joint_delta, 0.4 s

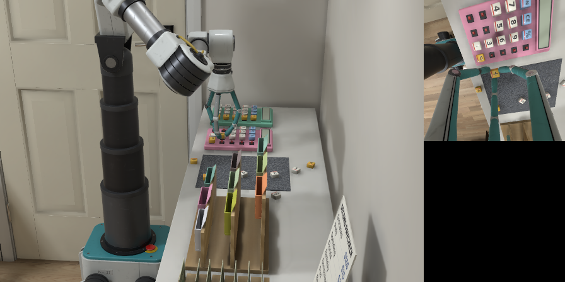R joints 51 38 -95 130 48 -89 136, 334 -54 69, -1 0 -100, 74 -67 0, 22, tips 0 -18 200, 15 9 199, -15 9 199. Torso joints 488. Base. Camera 465 -1842 853, -8 91 -41, 100 9 0

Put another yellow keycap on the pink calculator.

R478439498458476490547485t500503499i497498499m503497499 B500500500
